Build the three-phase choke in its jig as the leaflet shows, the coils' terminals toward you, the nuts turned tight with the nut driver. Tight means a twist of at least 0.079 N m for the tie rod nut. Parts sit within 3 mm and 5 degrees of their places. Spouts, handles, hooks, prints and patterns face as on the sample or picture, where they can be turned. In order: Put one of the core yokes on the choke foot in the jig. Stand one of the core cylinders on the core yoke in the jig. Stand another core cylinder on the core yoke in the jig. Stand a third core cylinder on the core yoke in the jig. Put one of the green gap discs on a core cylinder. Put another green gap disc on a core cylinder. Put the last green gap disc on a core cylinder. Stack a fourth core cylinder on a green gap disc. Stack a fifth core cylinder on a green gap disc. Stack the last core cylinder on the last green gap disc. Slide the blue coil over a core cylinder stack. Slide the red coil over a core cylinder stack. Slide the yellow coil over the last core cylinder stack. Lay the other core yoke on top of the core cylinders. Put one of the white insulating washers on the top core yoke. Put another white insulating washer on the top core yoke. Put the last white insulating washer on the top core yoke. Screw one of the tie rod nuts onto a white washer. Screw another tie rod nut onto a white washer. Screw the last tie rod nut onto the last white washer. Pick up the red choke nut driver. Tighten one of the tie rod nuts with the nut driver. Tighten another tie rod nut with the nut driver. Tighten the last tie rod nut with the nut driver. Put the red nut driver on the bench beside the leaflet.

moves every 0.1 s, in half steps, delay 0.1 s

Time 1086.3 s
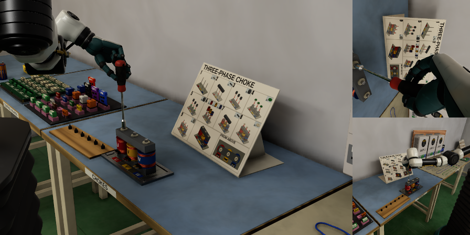C520 R454593599548565440566519573023t514531624i523569624m507569625r490543556l478542551e418559531

R499488492502484499500t506525491
R499488492502478499500
R497488493502476499500
R495490494502478499500
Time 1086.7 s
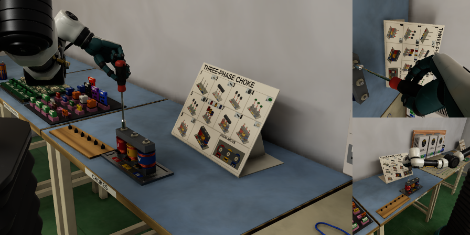C520 R455592598554565447556518581023t515531624i524570625m507569625r490543556l478542551e418569526

R495494494501478497500
R496496495499478498500t501524491i499490498
R498496495500478500500
R498496495500476500500
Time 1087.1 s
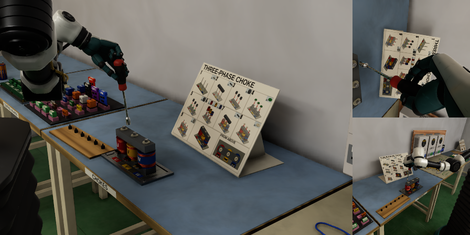C520 R454591598562565456544518588023t518532624i523571625m507569625r490543556l478542551e417574522

R498496495500478500500
R498496495500486500500
Rt500523491
hold
